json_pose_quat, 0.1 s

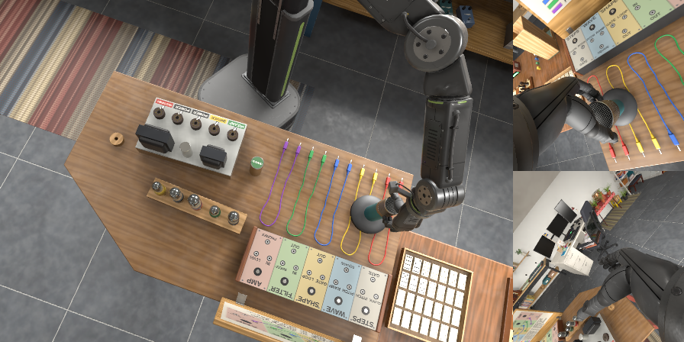R 563 -187 1291, 15 96 -25, 91 -23 -35, 81, tips 13 -10 103, 18 89 104, 3 90 105, -11 90 102, -24 88 86. L 203 735 965, -33 -33 -88, -64 -61 47, 56, tips 13 3 105, 20 -65 106, 5 -66 105, -8 -33 55, -18 -32 50. Base. Camera 599 570 1821, -23 -16 -96, -75 66 7
{"right": {"position": [0.563, -0.187, 1.291], "rotation": [0.479, -0.685, -0.392, -0.385], "gripper": 0.081, "thumb": [0.013, -0.010, 0.103], "index": [0.018, 0.089, 0.104], "middle": [0.003, 0.090, 0.105], "ring": [-0.011, 0.090, 0.102], "little": [-0.024, 0.088, 0.086]}, "left": {"position": [0.203, 0.735, 0.965], "rotation": [0.222, 0.894, -0.379, -0.093], "gripper": 0.056, "thumb": [0.013, 0.003, 0.105], "index": [0.020, -0.065, 0.106], "middle": [0.005, -0.066, 0.105], "ring": [-0.008, -0.033, 0.055], "little": [-0.018, -0.032, 0.050]}, "base": [0.000, 0.000, 0.000]}

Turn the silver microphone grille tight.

{"left": {"position": [0.202, 0.734, 0.959], "rotation": [0.211, 0.845, -0.478, -0.118], "gripper": 0.039, "thumb": [0.014, -0.021, 0.105], "index": [0.019, -0.056, 0.104], "middle": [0.005, -0.055, 0.103], "ring": [-0.008, -0.033, 0.053], "little": [-0.017, -0.032, 0.048]}}
